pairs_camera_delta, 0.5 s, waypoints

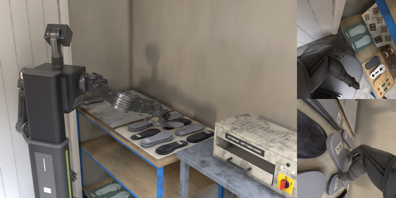R 120 147 2146, 61 74 27, 2 -36 93, 31, tips 13 10 105, 13 68 106, 6 38 53, -9 35 47, -18 35 43. L -485 513 2381, 82 56 -11, 20 -47 -86, 81, tips 13 10 103, 18 -89 104, 3 -90 105, -10 -90 102, -24 -88 86. Base. Camera 1804, 0 -93 -36

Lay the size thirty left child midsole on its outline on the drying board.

R: position x=+0 y=-1 z=+1 grip=-15 thumb thumb_x=+1 thumb_y=+13 thumb_z=-1 index index_x=+1 index_y=-12 index_z=-1 middle middle_x=+0 middle_y=+0 middle_z=+0 ring ring_x=+0 ring_y=+0 ring_z=+0 little little_x=+0 little_y=+0 little_z=+0 | L: position x=+0 y=+0 z=+0 rotation rx=-0.1 ry=+0.0 rz=-0.1 thumb thumb_x=+0 thumb_y=+0 thumb_z=+0 ring ring_x=+0 ring_y=+0 ring_z=+0 little little_x=+0 little_y=+0 little_z=+0 | base forward=-38 left=+35 turn_left=+8.5
